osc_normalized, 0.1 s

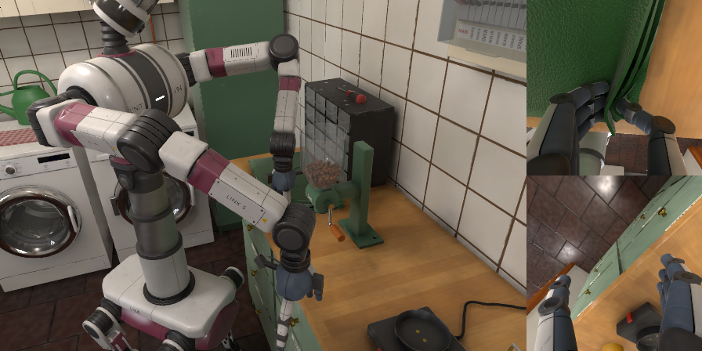R 674 -241 964, 0 0 -100, 0 100 0, 126, tips 0 -75 145, 23 74 147, 0 74 147, -23 74 147. L 429 207 908, -4 6 -100, 66 -75 -7, 11, tips 0 11 140, 23 -17 145, 0 -17 145, -23 -17 145. Camera 920 -774 1640, -43 76 -49, 88 47 -6

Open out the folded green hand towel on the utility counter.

[0.000, 0.000, 0.000, 0.000, 0.000, 0.000, -1.00, 0.000, 0.000, 0.000, 0.000, 0.000, 0.000, 0.000, 0.000, 0.000, 0.000, 0.000, 0.000, 0.000, 0.000, 0.000, 0.000, 0.000, 0.000, 1.00, 0.000, -0.006, 0.004, 0.000, 0.000, 0.000, 0.000, 0.000, 0.000, 0.000, 0.000, 0.000]
